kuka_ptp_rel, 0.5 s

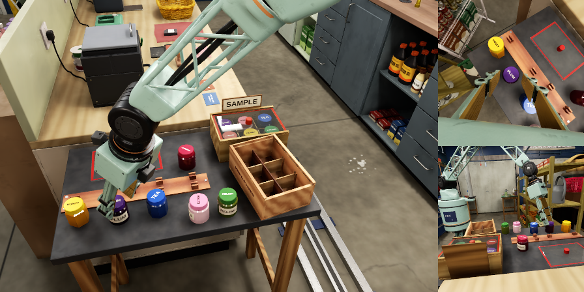R joints -57 55 81 -9 22 16, 615 861 81, 25 28 -93, 75 -67 0, 68. Torso joints 164. Base. Camera 7 737 740, 75 -17 -64, -22 -98 0

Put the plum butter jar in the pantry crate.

PTP_REL {A1 0.01, A2 0.05, A3 -0.09, A4 0.02, A5 0.10, A6 -0.02}
GRIP(41.6)
